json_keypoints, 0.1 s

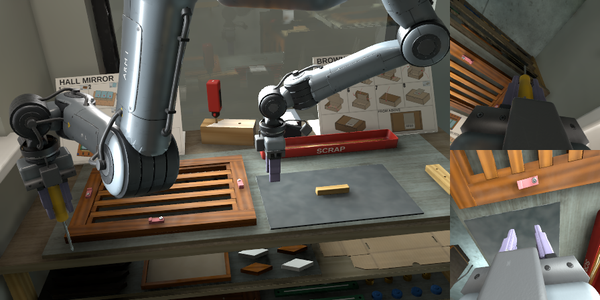R 182 -208 80, 0 0 -100, 65 -76 0, 40. L 402 290 188, 0 0 -100, 36 93 0, 27. Base. Camera -311 632 671, 54 -70 -47, -81 -59 -6
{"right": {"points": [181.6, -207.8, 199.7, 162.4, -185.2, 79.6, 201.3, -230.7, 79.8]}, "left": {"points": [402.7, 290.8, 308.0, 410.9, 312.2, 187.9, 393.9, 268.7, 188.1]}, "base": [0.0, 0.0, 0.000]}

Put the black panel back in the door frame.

{"right": {"points": [134.4, -234.1, 199.2, 115.1, -211.7, 79.2, 154.0, -257.2, 79.3]}, "left": {"points": [402.6, 290.7, 308.2, 406.0, 299.7, 188.2, 398.7, 281.0, 188.2]}, "base": [0.0, -0.1, 0.000]}
